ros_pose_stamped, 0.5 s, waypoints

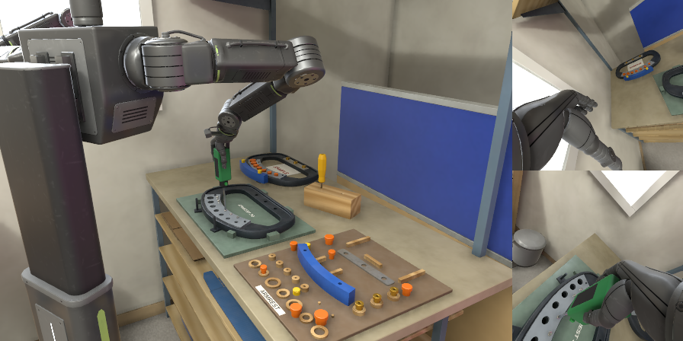R 424 -44 210, 4 0 -100, 50 87 2, 36, tips 10 11 104, 17 59 105, 3 60 105, -11 61 102, -23 53 92. L 382 402 488, 1 0 -100, -100 0 -1, 81, tips 13 10 103, 18 -89 104, 3 -90 105, -11 -90 102, -24 -88 86. Base. Camera -530 -805 609, 79 52 -33, 54 -84 -2
right_pose: {position: {x: 0.4237, y: -0.0442, z: 0.2102}, orientation: {x: 0.256, y: 0.966, z: 0.004, w: 0.018}}
right_gripper: {position: 0.0357}
right_thumb: {thumb_x: 0.0095, thumb_y: 0.0112, thumb_z: 0.1044}
right_index: {index_x: 0.0165, index_y: 0.0590, index_z: 0.1054}
right_middle: {middle_x: 0.0029, middle_y: 0.0601, middle_z: 0.1054}
right_ring: {ring_x: -0.0107, ring_y: 0.0611, ring_z: 0.1023}
right_little: {little_x: -0.0232, little_y: 0.0534, little_z: 0.0918}
left_pose: {position: {x: 0.3821, y: 0.4019, z: 0.4882}, orientation: {x: -0.707, y: 0.707, z: -0.003, w: 0.001}}
left_gripper: {position: 0.0806}
left_thumb: {thumb_x: 0.0127, thumb_y: 0.0104, thumb_z: 0.1033}
left_index: {index_x: 0.0177, index_y: -0.0891, index_z: 0.1042}
left_middle: {middle_x: 0.0033, middle_y: -0.0895, middle_z: 0.1052}
left_ring: {ring_x: -0.0105, ring_y: -0.0901, ring_z: 0.1021}
left_little: {little_x: -0.0236, little_y: -0.0879, little_z: 0.0857}
base: {forward: 0.0000, left: 0.0000, turn_left: 0.000}

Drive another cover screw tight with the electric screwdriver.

right_pose: {position: {x: 0.4239, y: -0.0453, z: 0.2048}, orientation: {x: 0.259, y: 0.966, z: 0.003, w: 0.016}}
right_gripper: {position: 0.0207}
right_thumb: {thumb_x: 0.0203, thumb_y: 0.0533, thumb_z: 0.0895}
right_index: {index_x: 0.0171, index_y: 0.0385, index_z: 0.0981}
right_middle: {middle_x: 0.0036, middle_y: 0.0459, middle_z: 0.1004}
right_ring: {ring_x: -0.0109, ring_y: 0.0549, ring_z: 0.1004}
right_little: {little_x: -0.0231, little_y: 0.0533, little_z: 0.0918}
left_pose: {position: {x: 0.3827, y: 0.4017, z: 0.4881}, orientation: {x: -0.707, y: 0.707, z: -0.003, w: 0.001}}
base: {forward: -0.0001, left: -0.0001, turn_left: 0.000}
